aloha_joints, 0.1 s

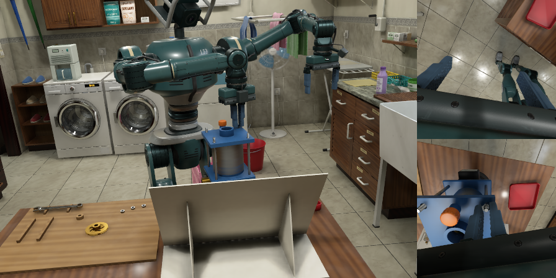R joints 94 8 -86 86 -86 95 76, 440 39 1108, 0 1 -100, -5 100 1, 12. L joints -18 116 21 105 114 -85 23, 396 406 1167, 0 0 -100, 0 -100 0, 110. Torso joints 489. Base. Camera 1488 -485 1463, -88 35 -33, 39 92 -6
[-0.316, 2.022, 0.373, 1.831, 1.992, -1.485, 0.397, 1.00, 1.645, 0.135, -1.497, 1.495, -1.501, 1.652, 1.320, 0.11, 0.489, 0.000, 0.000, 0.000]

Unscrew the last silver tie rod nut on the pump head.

[-0.314, 2.022, 0.373, 1.834, 1.992, -1.485, 0.400, 1.00, 1.636, 0.141, -1.487, 1.503, -1.507, 1.662, 0.843, 0.00, 0.489, 0.000, 0.000, 0.000]
